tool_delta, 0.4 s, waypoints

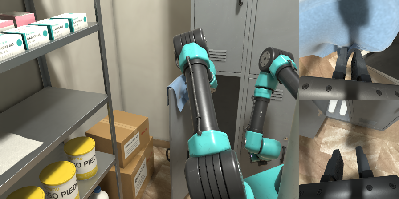R 478 923 1159, -3 79 62, 100 0 4, 28. L 185 638 1393, -29 77 56, 88 0 47, 13. Camera 1515, -2 44 90, 100 5 0

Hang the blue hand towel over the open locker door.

L500500500500500500521
